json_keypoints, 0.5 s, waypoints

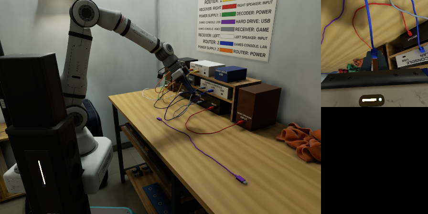R 254 -506 183, -11 -57 -81, 98 -18 0, 14. Base. Camera -763 -423 491, 93 6 -36, 5 -100 -3
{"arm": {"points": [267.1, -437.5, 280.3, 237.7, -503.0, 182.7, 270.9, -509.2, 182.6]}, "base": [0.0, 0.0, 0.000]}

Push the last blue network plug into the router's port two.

{"arm": {"points": [386.9, -438.2, 340.9, 406.8, -506.1, 243.5, 425.0, -497.9, 243.6]}}
